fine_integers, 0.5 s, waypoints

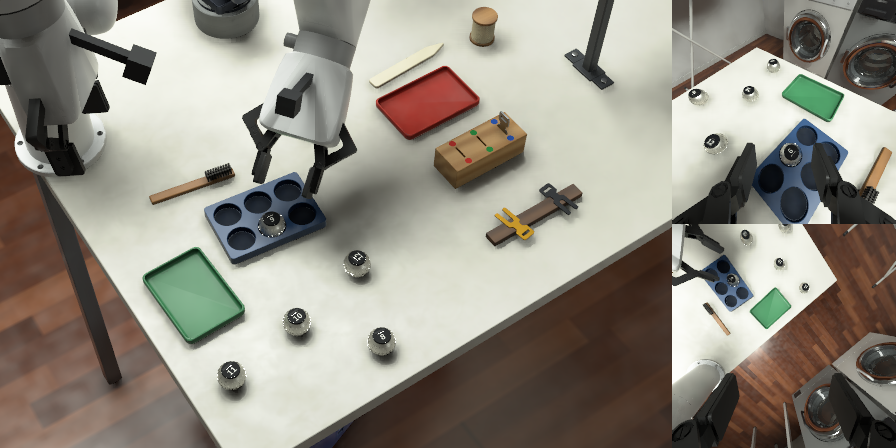R 331 -399 313, 22 5 -97, 69 -71 12, 89. L 366 -164 93, 39 -70 -59, -86 -50 2, 58. Camera 1096 -679 1197, -46 37 -81, 63 77 0
33132,-39895,31290,28484,11759,3489,8898,36649,-16396,9301,21343,-12087,10596,5824

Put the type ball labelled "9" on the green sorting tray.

33124,-39895,31304,28477,11756,3496,8900,36046,-17984,6697,20839,-11853,11520,5825
